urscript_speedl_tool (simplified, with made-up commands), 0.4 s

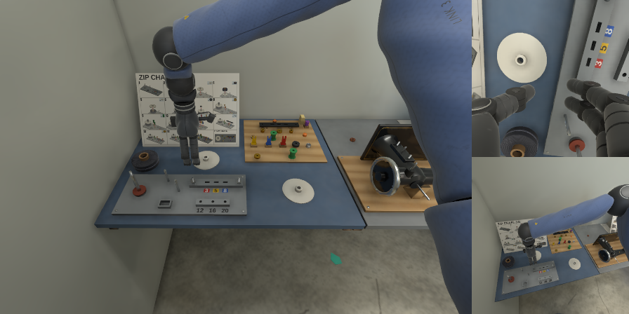R -152 499 554, -1 100 0, 10 0 -99, 46, tips 0 -35 177, 15 34 178, -15 34 178. Base. Head -5 43. Camera 595, 0 68 73, 100 0 0

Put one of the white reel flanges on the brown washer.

speedl(in_tool([0.073, -0.140, 0.097, 0.00, 0.02, 0.04]), a=5)
rq_move(178)
set_thumb([0.000, 0.000, 0.000])
set_index([0.000, 0.000, 0.000])
set_middle([0.000, 0.000, 0.000])
set_base([0.000, 0.000, 0.000])
set_head([0.00, 0.00])
